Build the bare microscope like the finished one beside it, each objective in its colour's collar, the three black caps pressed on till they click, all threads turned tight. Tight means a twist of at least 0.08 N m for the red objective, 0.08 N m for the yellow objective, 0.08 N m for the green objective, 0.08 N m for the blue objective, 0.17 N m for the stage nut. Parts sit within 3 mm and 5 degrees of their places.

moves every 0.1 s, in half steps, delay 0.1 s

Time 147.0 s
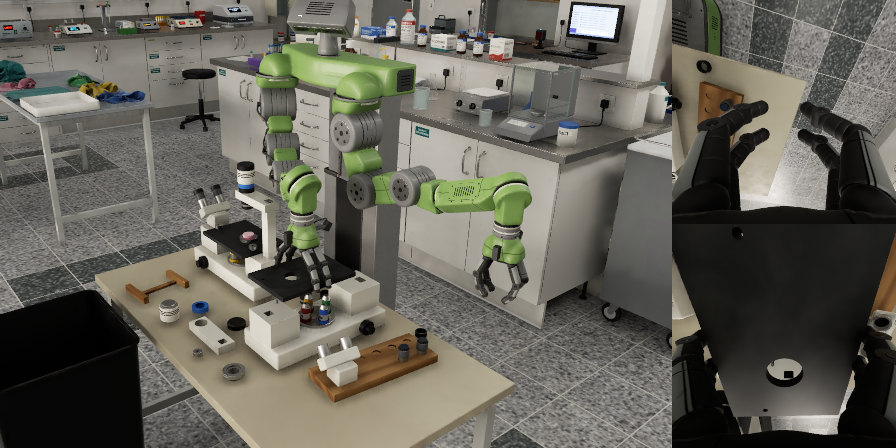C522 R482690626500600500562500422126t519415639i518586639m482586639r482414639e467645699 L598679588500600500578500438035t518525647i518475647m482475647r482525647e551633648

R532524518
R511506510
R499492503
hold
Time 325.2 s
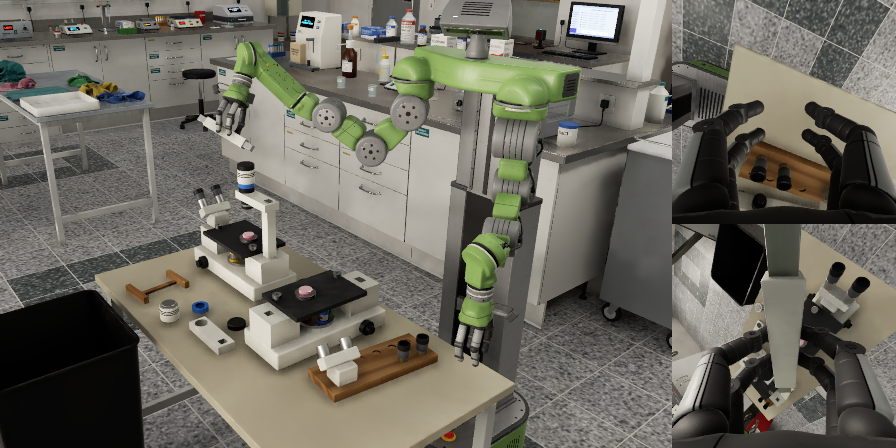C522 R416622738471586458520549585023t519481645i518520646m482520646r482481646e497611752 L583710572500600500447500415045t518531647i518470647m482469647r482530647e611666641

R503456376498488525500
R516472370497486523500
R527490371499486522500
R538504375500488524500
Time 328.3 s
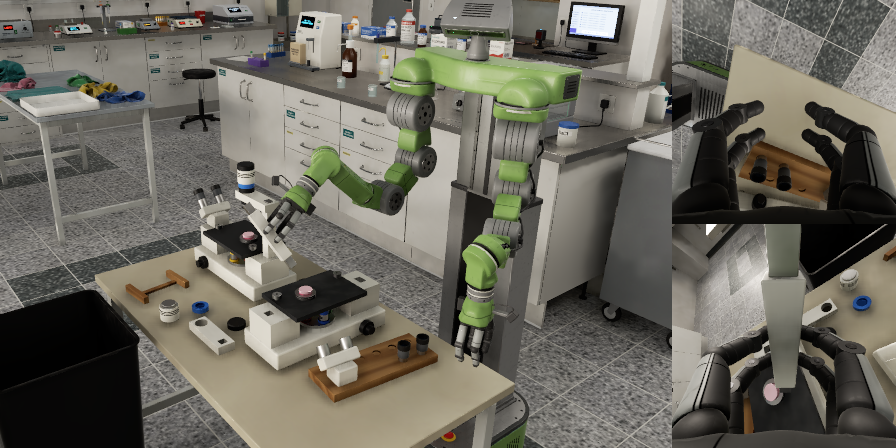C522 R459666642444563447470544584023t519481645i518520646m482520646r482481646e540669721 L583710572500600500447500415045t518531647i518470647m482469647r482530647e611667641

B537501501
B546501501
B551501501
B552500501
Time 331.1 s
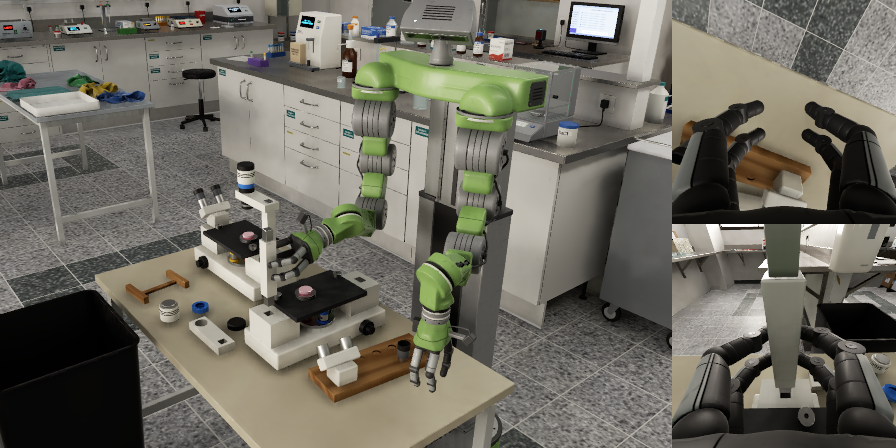C522 R461673607424525440438499579023t519481645i518520646m482520646r482481646e529680715 L554710549500600500448500415045t518531647i518470647m482469647r482531647e582667618

hold
hold
R501506502498500501500
R501514502
R501518502
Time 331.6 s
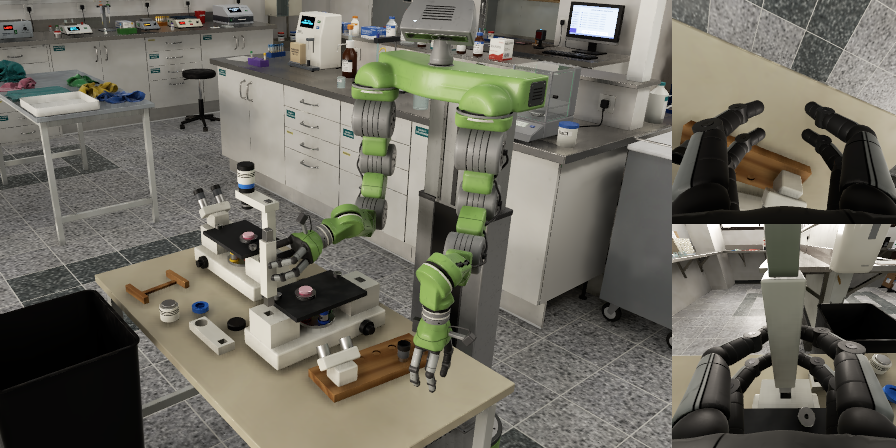C522 R461674607424525440438499579023t519481645i518520646m482520646r482481646e529680715 L554710549500600500448500415045t518531647i518470647m482469647r482531647e582667618

R499516503
R500516504
R502512504
R503510501
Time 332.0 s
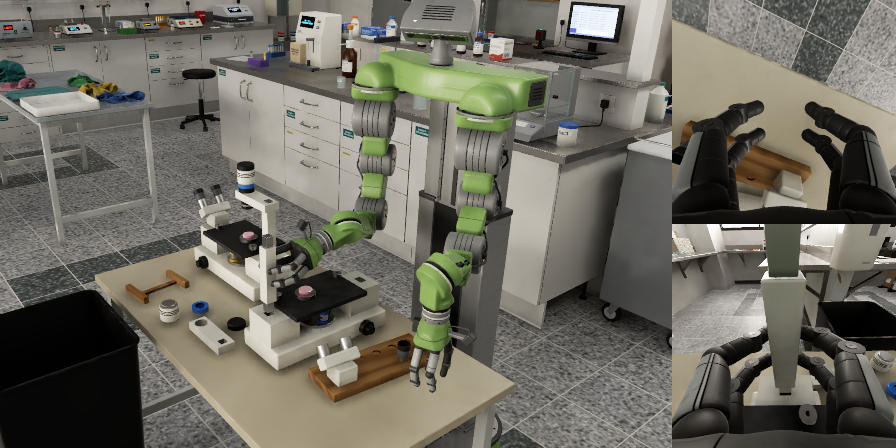C522 R461678607424524440438499579023t519481645i518520646m482520646r482481646e530681716 L554710549500600500448500415045t518531647i518470647m482469647r482531647e582667618

R501510502
R501508502
R502506504
R501502502
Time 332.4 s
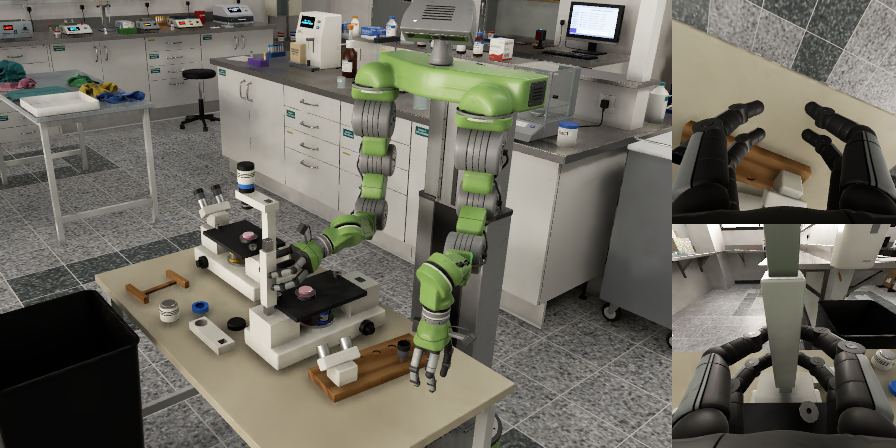C522 R461680607424524440438499579023t519481645i518520646m482520646r482481646e530681717 L554710549500600500448500415045t518531647i518470647m482469647r482531647e582667618

R501500502
hold
hold
R501504502
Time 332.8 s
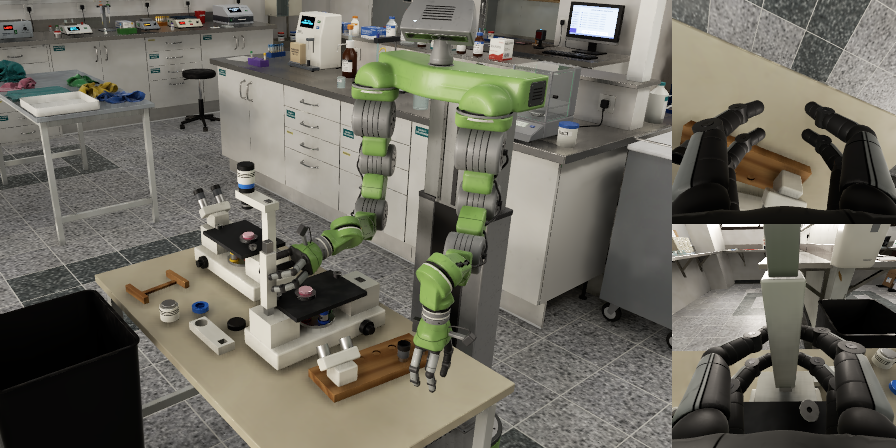C522 R461681607424525440438499579023t519481645i518520646m482520646r482481646e530681717 L554710549500600500448500415045t518531647i518470647m482469647r482531647e582667618

R501514502
R502520504
R502518504
R501514502
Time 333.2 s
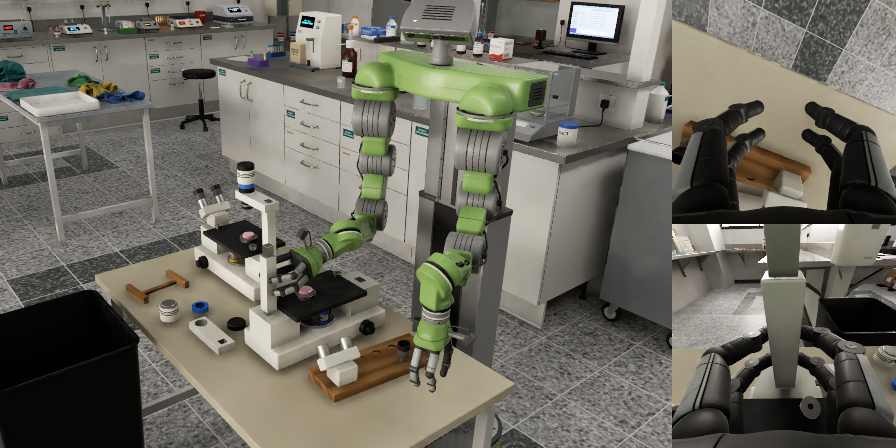C522 R461684607424525440438499579023t519481645i518520646m482520646r482481646e530682717 L554710549500600500448500415045t518531647i518470647m482469647r482531647e582667618

R501512502t500523489i500465482m500464481r500534482
Rt500508497i500487496m500487496r500513496
Rt500499500i500500501m500500501r500500501
Rt500499500i500501500m500501500r500499500
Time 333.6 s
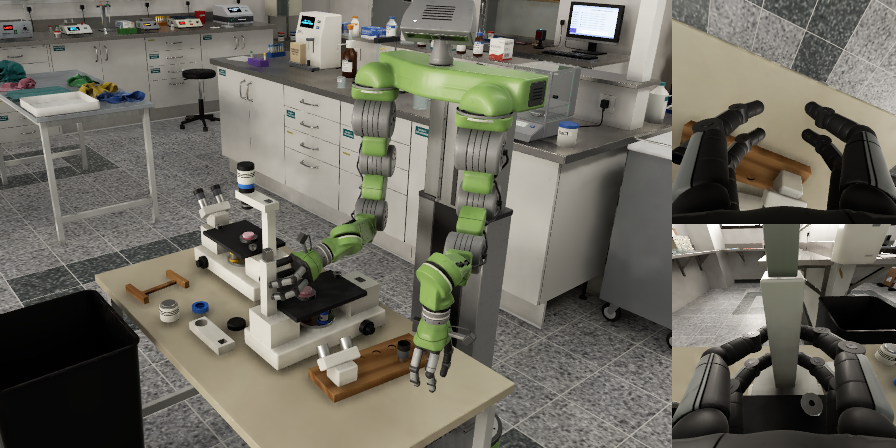C522 R461686607424524440438499579025t519480646i518521646m482521646r482480646e530682718 L554710549500600500448500415045t518531647i518470647m482469647r482531647e582667618

Rt500499500i500501500m500501500r500499500
Rt500499499i500501499m500501499r500499499
R501500502t500495500i500505500m500505500r500494500
Rt500491501i500509500m500509500r500491500
Rt500493501i500507500m500507500
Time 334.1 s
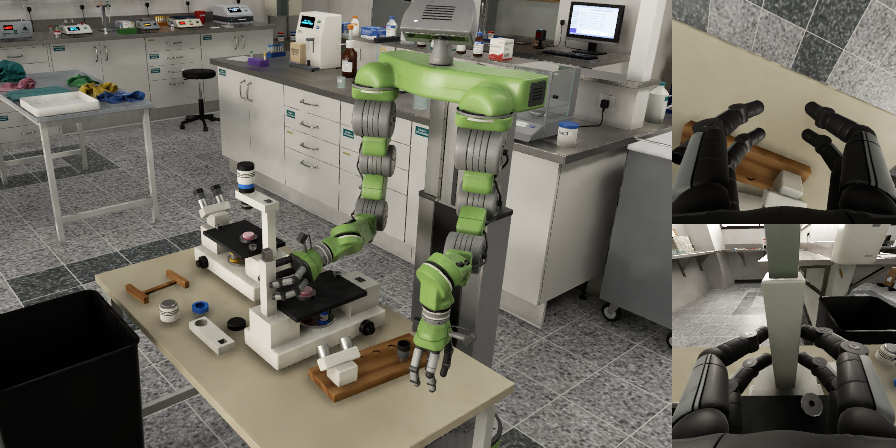C522 R461686607424524440438499579031t519477646i518524646m482524647r482477646e530682718 L554710549500600500448500415045t518531647i518470647m482469647r482531647e582667618

hold
Rt500498500i500501500
Rt500499500
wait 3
R515494513
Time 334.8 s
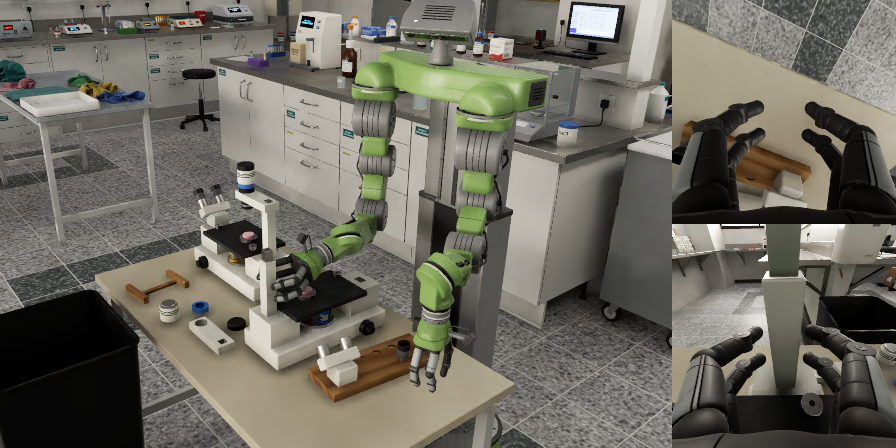C522 R461686607424524440438499579045t519469646i518531646m482531647r482469646e530682718 L554710549500600500448500415045t518531647i518470647m482469647r482531647e582667618

R528490525
R535488530
R536482528497502497500t500497500i500503500m500503500r500497500
R533458516483510477500t500491500i500508500m500508500r500491500
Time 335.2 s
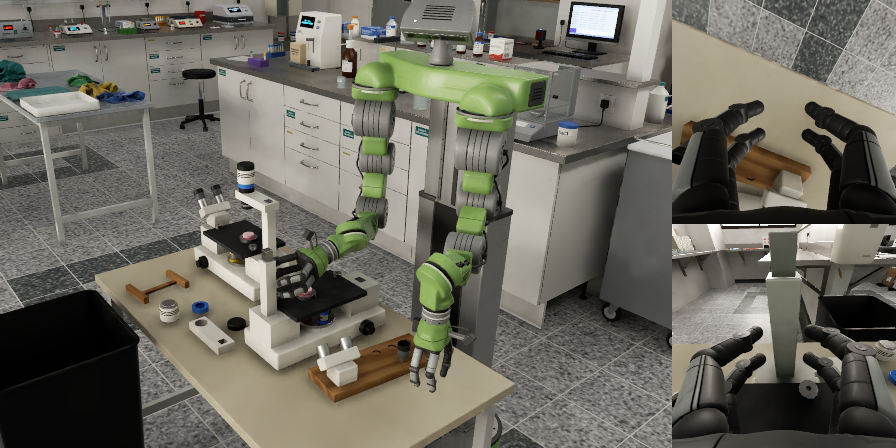C522 R465685610424525440438499579045t519469646i518531646m482531647r482469646e531682722 L554710549500600500448500415045t518531647i518470647m482469647r482531647e582667618

R528430505467518456500t500490500i500510500m500509500r500490500
R525410498455524439500i500507500m500507500
R523400497450530432500
R518392496449536429500
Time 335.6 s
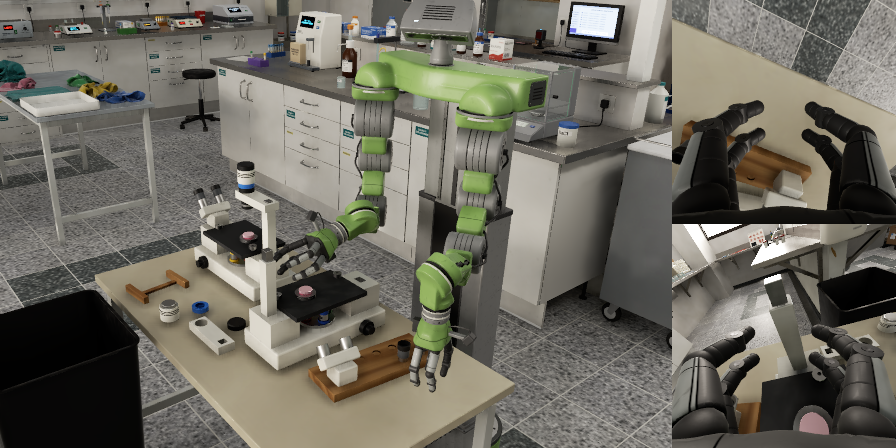C522 R471673612425533443451530582064t519460646i518540647m482539647r482460646e530680719 L554710549500600500448500415045t518531647i518470647m482469647r482531647e582667618

R513392499451538430500
R503392501452542432500
R492396506454546431500
R471404513456550432500
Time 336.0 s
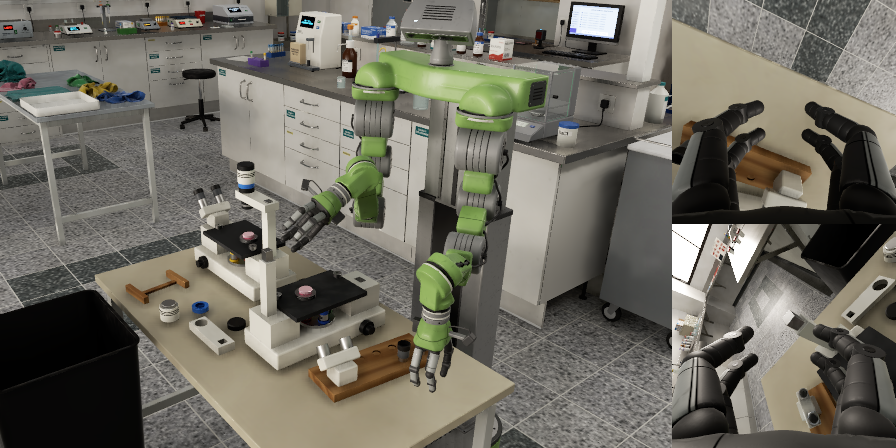C522 R474652611431549447498572569066t519459646i518541646m482541647r482459646e527673701 L554710549500600500448500415045t518531647i518470647m482469647r482531647e582667618

R450418520457552434500
R428454526459556437500
R415494529462558438500
R412532528464562439500
